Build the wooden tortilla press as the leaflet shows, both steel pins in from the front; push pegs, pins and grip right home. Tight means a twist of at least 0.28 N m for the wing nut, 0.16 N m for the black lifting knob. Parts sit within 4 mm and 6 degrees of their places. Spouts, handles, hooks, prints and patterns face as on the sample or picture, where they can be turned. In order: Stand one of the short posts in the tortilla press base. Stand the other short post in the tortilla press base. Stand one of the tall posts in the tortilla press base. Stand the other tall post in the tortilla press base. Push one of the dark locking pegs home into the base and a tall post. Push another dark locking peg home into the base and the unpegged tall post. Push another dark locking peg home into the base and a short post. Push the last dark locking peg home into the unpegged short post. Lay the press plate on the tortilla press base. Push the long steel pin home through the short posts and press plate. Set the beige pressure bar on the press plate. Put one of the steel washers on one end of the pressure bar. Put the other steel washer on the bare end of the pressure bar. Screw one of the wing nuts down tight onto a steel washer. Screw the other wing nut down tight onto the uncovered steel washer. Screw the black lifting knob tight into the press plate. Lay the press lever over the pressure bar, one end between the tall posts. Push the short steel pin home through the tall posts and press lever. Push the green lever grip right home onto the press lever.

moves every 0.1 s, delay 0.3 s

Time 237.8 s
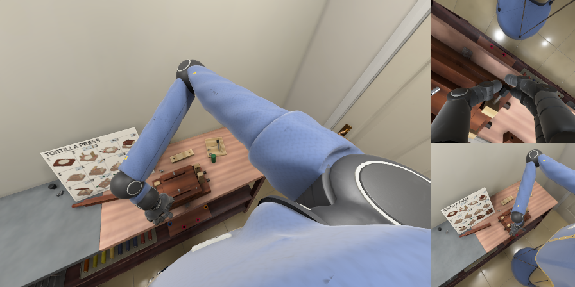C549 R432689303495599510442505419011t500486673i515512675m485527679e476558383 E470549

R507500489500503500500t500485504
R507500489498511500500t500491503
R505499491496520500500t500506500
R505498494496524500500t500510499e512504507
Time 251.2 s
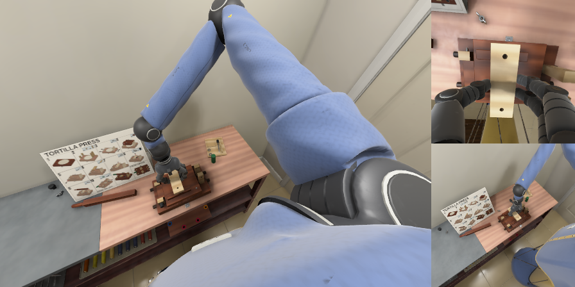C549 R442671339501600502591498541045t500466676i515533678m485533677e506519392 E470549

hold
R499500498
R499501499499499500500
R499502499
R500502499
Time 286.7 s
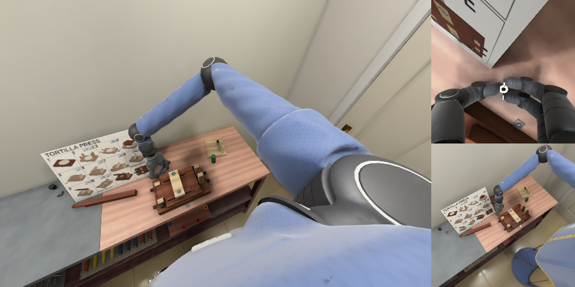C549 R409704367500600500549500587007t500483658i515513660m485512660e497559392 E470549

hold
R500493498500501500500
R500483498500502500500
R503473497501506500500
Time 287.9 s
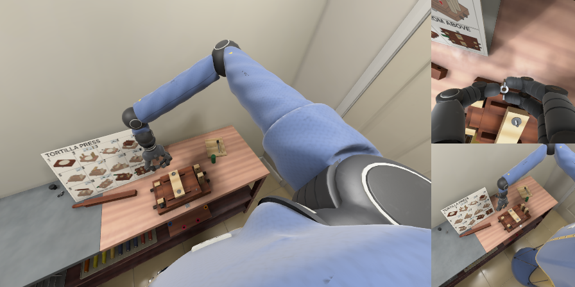C549 R416677362499600501583500555006t500484658i515513659m485513660e508547395 E470549

R518497488500531500500
R518499488500530500500
R518500488500530500500
R518500489500530499500
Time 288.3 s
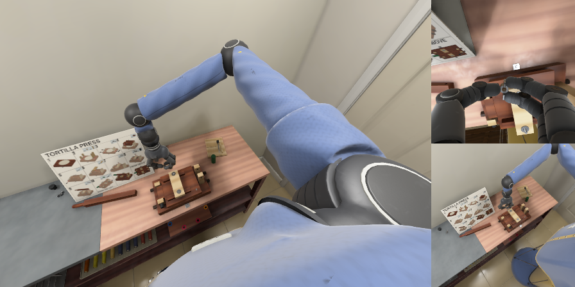C549 R425672357499600500599501511006t500484658i515513659m485513660e516547397 E470549

R516500489500527499500
R512503490500522500500
R508507493500514500500
R504507496500507499500e494480500
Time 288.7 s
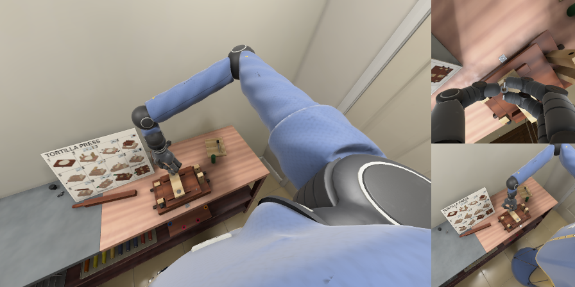C549 R432672353499600500594501465006t500484658i515513659m485513660e522551399 E470549

Re492476500
R498498499500500500500
hold
R501499499
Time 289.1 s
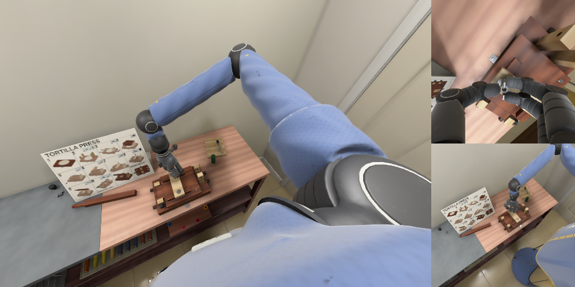C549 R435675351500600501586501448006t500484658i515513659m485513660e523550398 E470549

hold
hold
R500499498
hold
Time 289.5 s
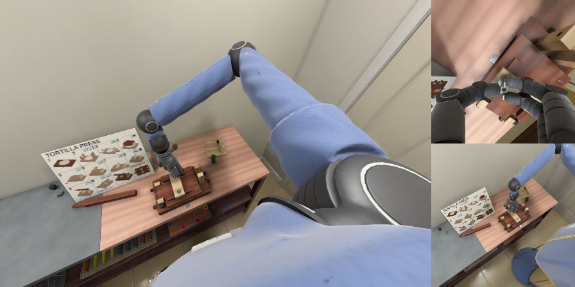C549 R436675351499600500586500448006t500484658i515513659m485513660e523549399 E470549

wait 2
R499502499
R498505499
R498503499500500499500
hold
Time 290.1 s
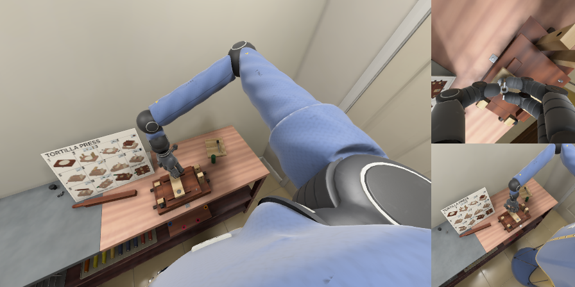C549 R436675351500600500586500448006t500484658i515513659m485513660e523549399 E470549

hold
hold
R500500499501499500500
R500502499
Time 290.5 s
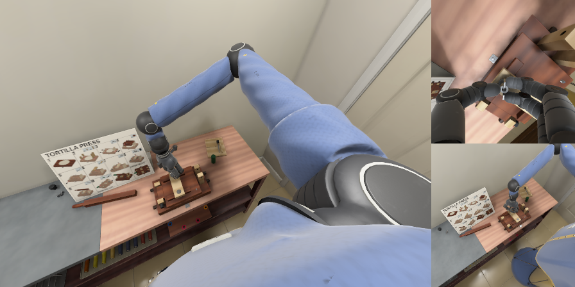C549 R435677351500600500586500448006t500484658i515513659m485513660e522550398 E470549

R500503499
R499502499
R499501498
hold
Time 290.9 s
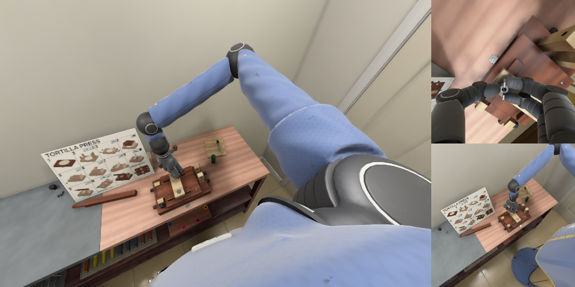C549 R436678351500600501586500449006t500484658i515513659m485513660e521550398 E470549

hold
R499499498500503500500t500504499i500495498m500495498
R500498498500506500500t500506497i500494497m500494497
R500497498500506500500
R500497498500509500500
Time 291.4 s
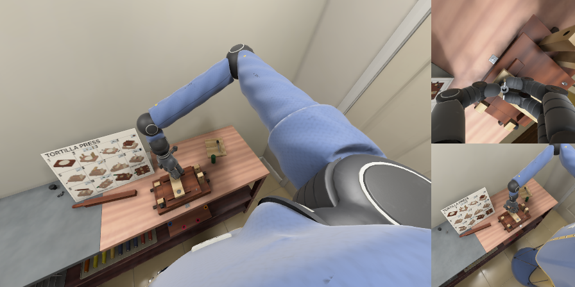C549 R435679351500600501586500449006t500484658i515513660m485513660e521551398 E470549

R500497498500524500500t500506497m500494497
R500497498500539500500
R500498498501546500500e506509501
R500498498501548500500
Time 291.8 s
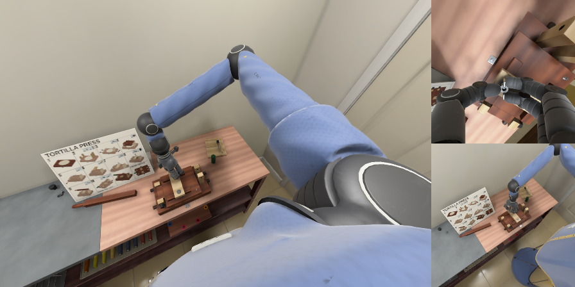C549 R436678351500600500580500440005t500484658i515512659m485512660e522552398 E470549

R500497498501548500500
R500498498500548500500e506511500
R500498498500548500500
R500497498501548500500
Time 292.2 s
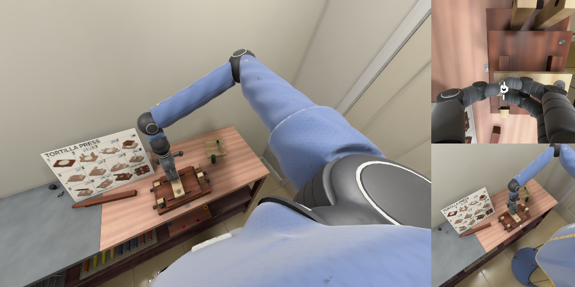C549 R436678351500600500527500404005t500484658i515512659m485512660e524556398 E470549

R500498497501547500500e504508500
R500498497500547500500
R500497497500547500500
R500498497501544500500t500505498i500497499m500495498e504506500
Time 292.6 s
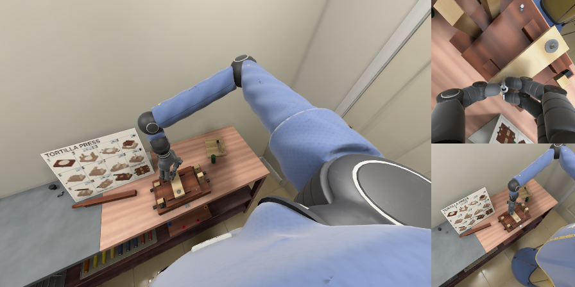C549 R436678351500600500455500411005t500484658i515511659m485512660e526560398 E470549

R499497497501527500500t500502499i500499499m500498499
R499496497500509500500t500499500i500501500m500501500e500491501
R499496498t500498500i500502500m500502500e498485501
R500494498t500497499i500504500m500504499e499485501
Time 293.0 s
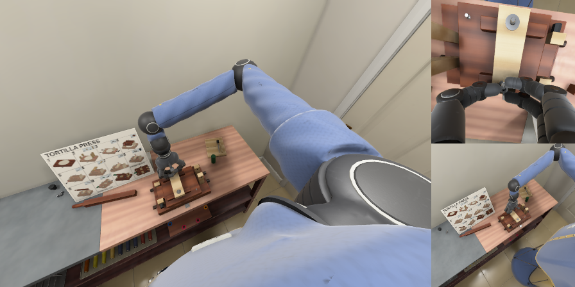C549 R436678351500600500408500461005t500484658i515511659m485512660e527564398 E470549

R500489499t500496500i500505500m500505500e498476501
R499486499t500489501i500513500m500512500e493470500
R493487497t500483502i500520501m500519501
R488491494t500482508i500525514m500524513
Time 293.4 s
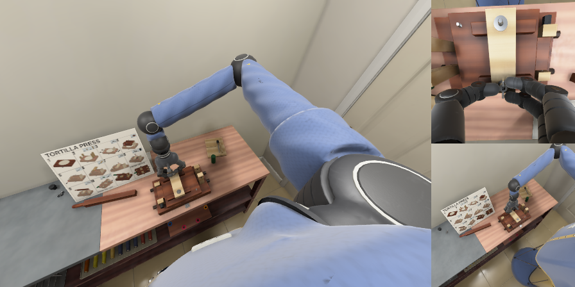C549 R436677351500600500405500469009t500482659i515513659m485514660e526558399 E470549

R487495494t500484512m500518513e481477496
R489497495t500494507i500503499m500503499e482476496
R493498497t500496504i500504505m500504505
Rt500497505i500505506m500505506
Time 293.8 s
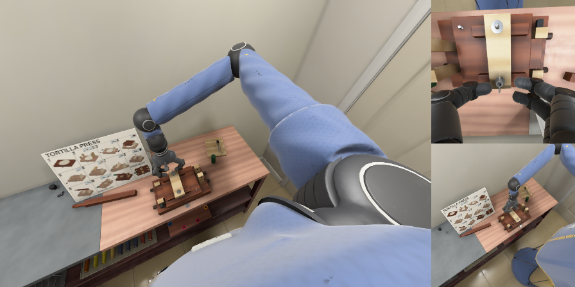C549 R433672350500600500405500469046t500465662i515533664m485533664e521550399 E470549

Ri500505507m500505507
Ri500501502m500501502
R499499498t500499501i500500501m500500501
hold
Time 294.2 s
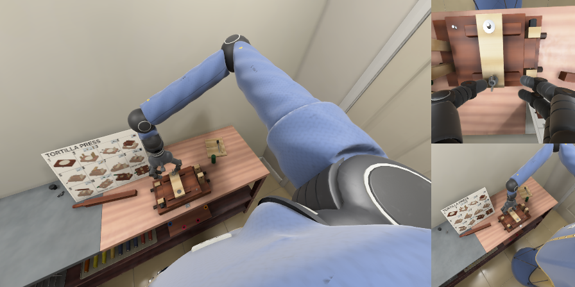C549 R431672349500600500405500468066t500456673i515544674m485544674e517543398 E470549

Rt500499500
hold
hold
R500501499
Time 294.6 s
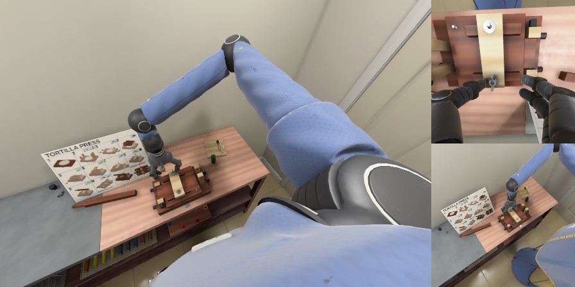C549 R430672349500600500405500468070t500453675i515546676m485546677e516544397 E470549

R500503497
R499503491
R498501485
R494499484501500500500
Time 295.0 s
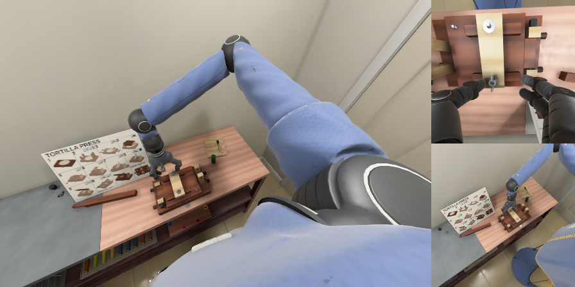C549 R431673349500600500405500469070t500453675i515546677m485545677e516544397 E470549

R490498486
R486499490
R484499495t500502500
R484499501
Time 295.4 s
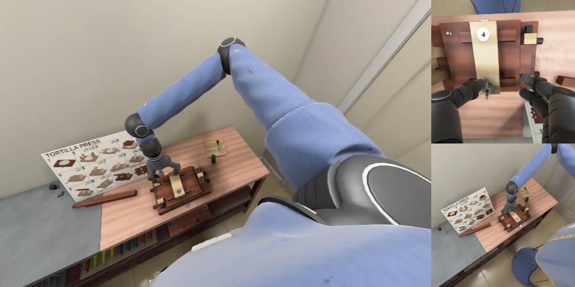C549 R429673344500600500405500469071t500452675i515546677m485545677e512545397 E470549

R485499506
R489499511t500503500
R493499515
R499499515500500500500
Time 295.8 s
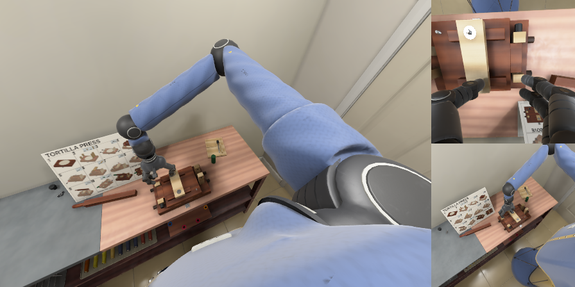C549 R422673343500600500405500469071t500452675i515546677m485545677e507546395 E470549

R505499514
R510499511t500499500e514497503
R513499507t500498500
R516498502t500497500
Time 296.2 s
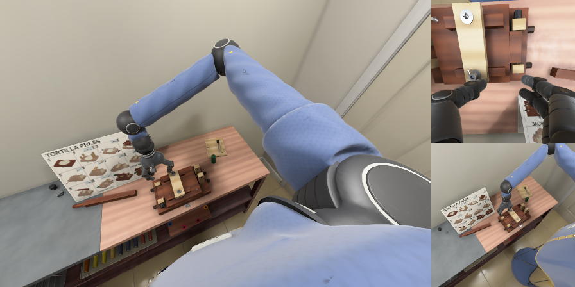C549 R421673350500600500405500469068t500455675i515546677m485545677e507546395 E470549

R516498497
R514500491t500496501
R511499487
R505499484
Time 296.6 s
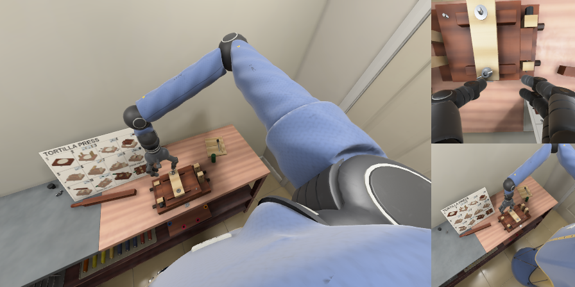C549 R427671352500600500405500469068t500455675i515546677m485545677e514542397 E470549

R500499482
R495499482
R490500485e486500497
R486500490t500502499e486500497
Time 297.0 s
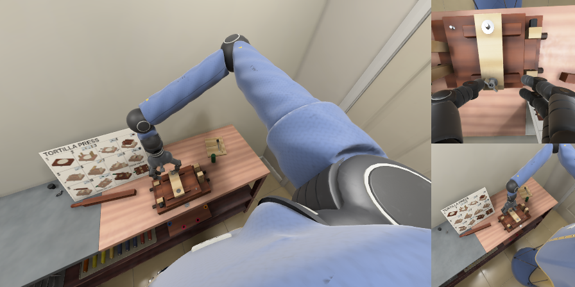C549 R430671347500600500405500469072t500451676i515546677m485545677e515543397 E470549

R484499494
R484499500t500504499
R485498506
R489499510t500504500
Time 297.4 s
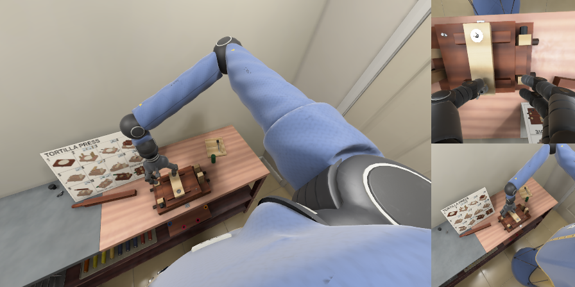C549 R426673342500600500405500469073t500450676i515546677m485545677e509545396 E470549

R493499514t500503500
R498499515
R503499515
R509499512t500499500
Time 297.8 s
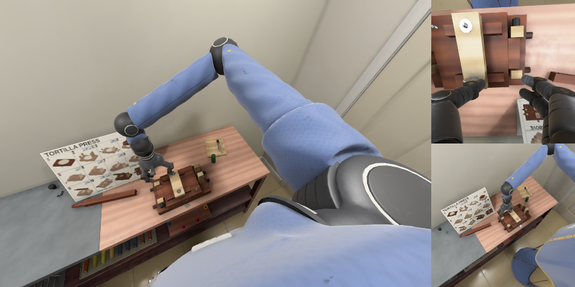C549 R420672346500600500405500469069t500454675i515546677m485545677e506545395 E470549

R513499508t500498500
R516499502t500497500e516496504
R516499497t500496500e513497503
R514499492
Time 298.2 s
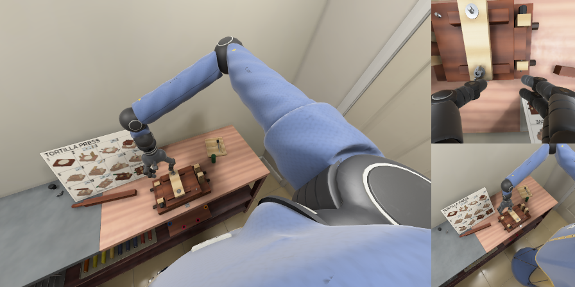C549 R423672352500600500405500469067t500456675i515546677m485545677e510545396 E470549

R512499487t500496501
R507499484
R502499482
R495499483
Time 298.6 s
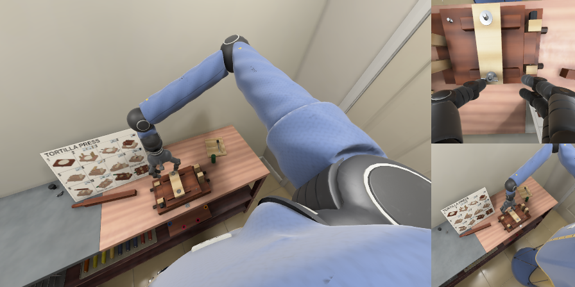C549 R429673351500600500405500469069t500454675i515546677m485545677e515544397 E470549

R490499485t500501500
R486499489t500502499
R484499493t500503499
R484499499
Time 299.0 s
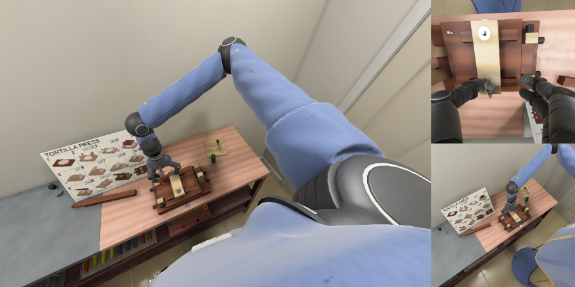C549 R429673344500600500405500469073t500450676i515546677m485545677e513545397 E470549

R485499505t500504500e493498498
R488499510t500504500
R492499514
R497499515t500502500
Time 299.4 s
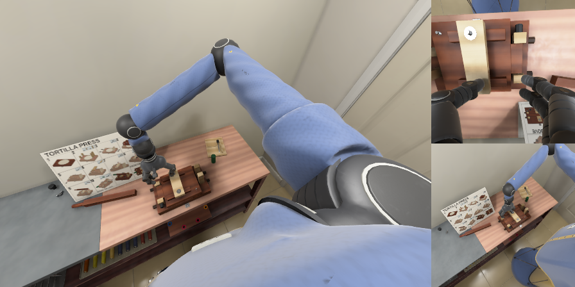C549 R423673343500600500405500469072t500451675i515546677m485545677e507546395 E470549

R502499514
R503499508
Rt500498500
hold
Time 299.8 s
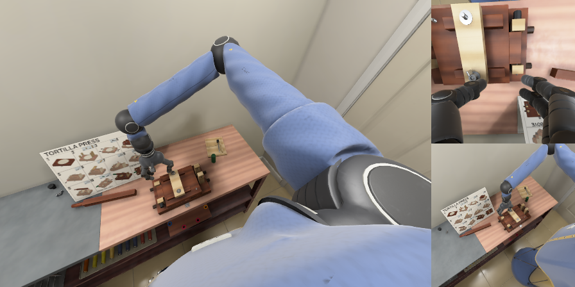C549 R420672349500600500405500469068t500455675i515546677m485545677e507544395 E470549

Rt500497500
R501499499
R506500502t500497500
R511501505
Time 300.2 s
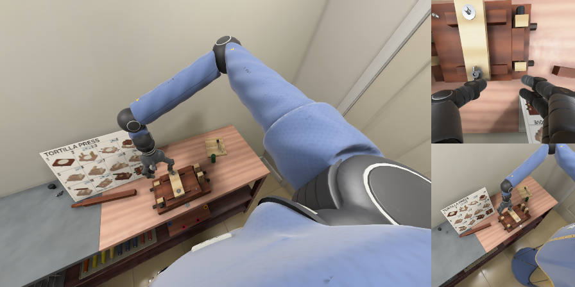C549 R421672351500600500405500469068t500455675i515546677m485545677e508544396 E470549

R514500504t500497500
R515499500t500497501
R514499494t500497501e510499502
R512499490e506499501
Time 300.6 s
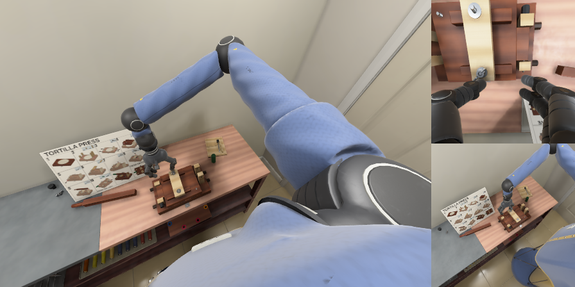C549 R424672352500600500405500469069t500454675i515546677m485545677e511544396 E470549

R508499486t500498500
R504499484
R499499483
R494499484t500501500
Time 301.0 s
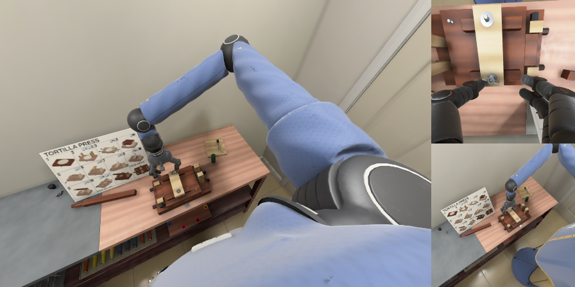C549 R430673350500600500405500469072t500451676i515546677m485545677e515544397 E470549

R490499487t500503500
R487499490
R485499495t500504499
R484499500t500504499
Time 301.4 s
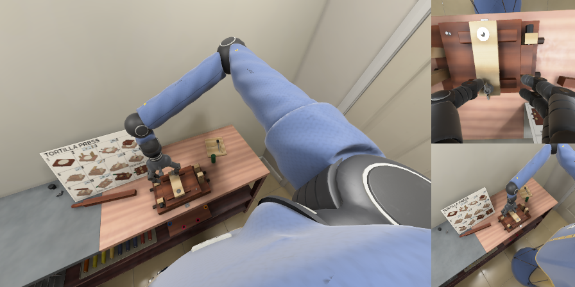C549 R429673343500600500405500469073t500449676i515546677m485545677e512545397 E470549

R485499504t500504499e491498497
R488499508t500504500
R492498512
R496498512
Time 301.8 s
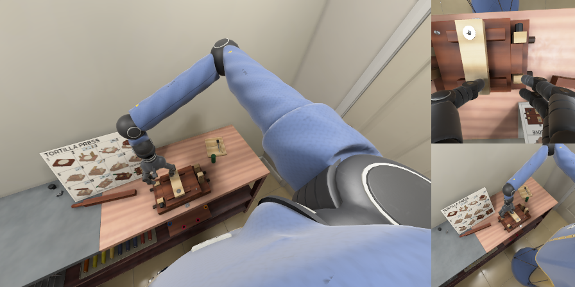C549 R423673343500600500405500469071t500452675i515546677m485545677e507546395 E470549

R497497506
R497494499t500499500
R498491496t500498500
R499489496500499500500t500501495i500496494m500496494
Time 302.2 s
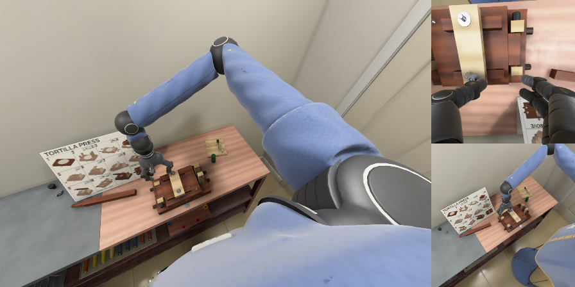C549 R420672348500600500405500469067t500456675i515546677m485545677e506545395 E470549

R501491498500493500500t500506490i500488484m500488484
R502494499500486500500t500510485i500489485m500489485
R503497500500479500500t500510488i500490490m500490490e502492500
R504498500500473500500i500491497m500491497
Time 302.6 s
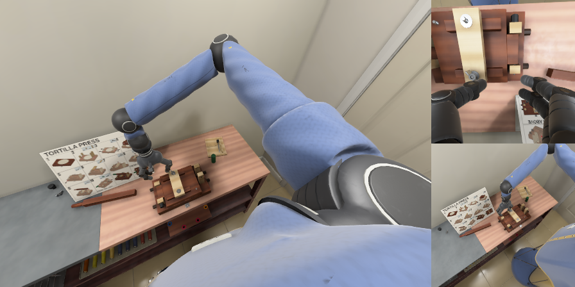C549 R419669347500600500406500467063t500456672i515542673m485542673e506543395 E470549

R505499500500470499500t500503498i500489499m500489499
R505500499500469499500t500503500i500495500m500495500
R505499499500468500500t500505501i500495500m500495500e501491499
R505499500500468500500t500507500i500496500m500496500e503490500
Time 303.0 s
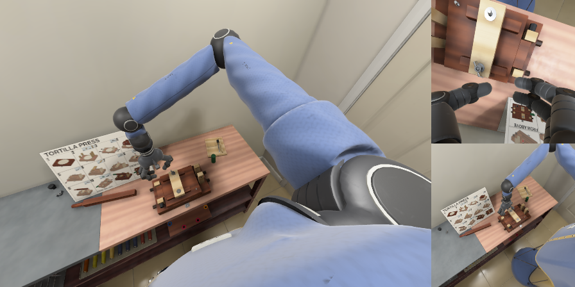C549 R420668347500600500419500441039t500468659i515530660m485529660e506539395 E470549

R505499500500468500500e505492501
R505499500500468500500t500504500e503493500
R505499500500469500500t500503500e503492500
R504499500499469500500t500499500i500499500m500499500e502493499
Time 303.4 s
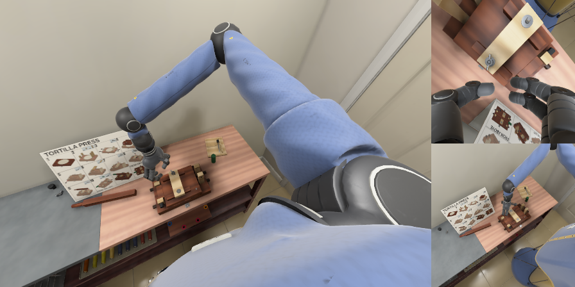C549 R423668348500600501463501407025t500474659i515521660m485521660e507535394 E470549

R505500499499468499500t500502499i500497499m500497499e501493499
R505499499500468500500t500501500i500499500m500499500
R505498500500468500500t500502500i500501500m500501500
R506499500500469500500
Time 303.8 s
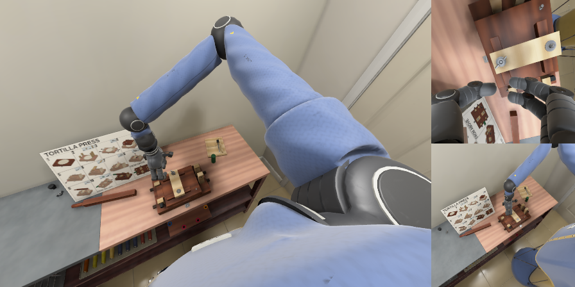C549 R425669349500600500511500401021t500476658i515519660m485519660e507531394 E470549

R505500500500469500500e501493499
R504500500500468500500e500489498
R504499499500468500500
R505498499500468499500
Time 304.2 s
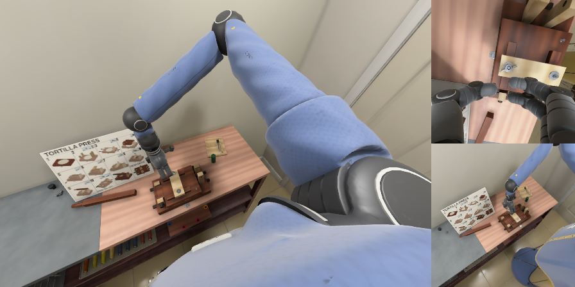C549 R428669349500600500557500418019t500478658i515520660m485520660e508527394 E470549

R506499500500469499500
R505499500499468500500
R505499500499468500500e502492499
R505499500500469500500e500490498
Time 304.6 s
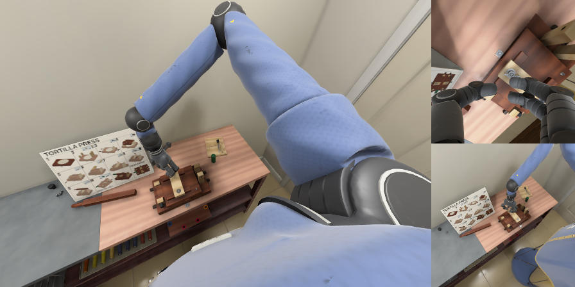C549 R430669349500600501589500455019t500478658i515520660m485520660e508523393 E470549

R504499500500469500500e500492498
R504500500500468500500e508503503
R505499500500468500500e513511506
R506500500500469500500e509507504
